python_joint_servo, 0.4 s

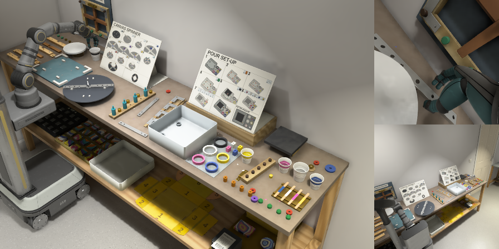R joints -15 34 -12 73 13 37 -10, 638 89 890, 0 0 -100, 99 16 0, 35, tips 13 15 104, 20 63 106, 5 64 105. Torso joints 417. Base. Camera -923 -2128 2248, 59 52 -61, 66 -75 -1
arm.servo_j([-0.265, 0.594, -0.211, 1.281, 0.227, 0.642, -0.168])
arm.gripper.move(0.035)
arm.move_thumb(0.013, 0.015, 0.104)
arm.move_index(0.020, 0.063, 0.106)
arm.move_middle(0.005, 0.064, 0.105)
torso.move(0.417)
base.move(0.000, 0.000, 0.000)

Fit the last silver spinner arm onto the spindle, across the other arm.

arm.servo_j([-0.264, 0.599, -0.209, 1.280, 0.227, 0.634, -0.168])
arm.move_thumb(0.012, 0.015, 0.104)
arm.move_index(0.020, 0.064, 0.106)
arm.move_middle(0.005, 0.064, 0.106)
